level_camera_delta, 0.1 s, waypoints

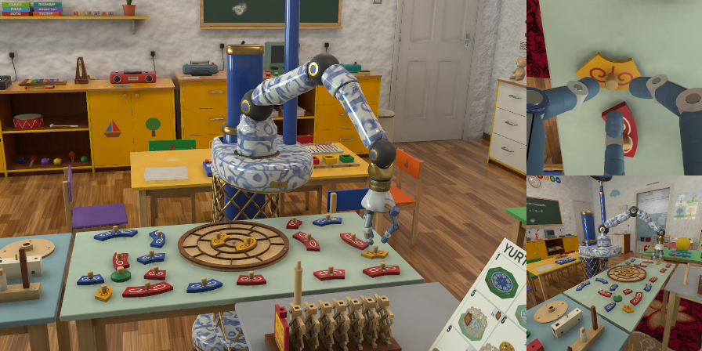R 329 677 1532, -1 100 0, -98 -1 20, 32, tips 0 -24 146, 21 12 146, -21 12 147. Base. Camera 1480, 0 31 95, 100 -1 0

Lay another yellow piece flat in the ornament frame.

R500502500500500500498t500502500i498499500m502499499 B500500500
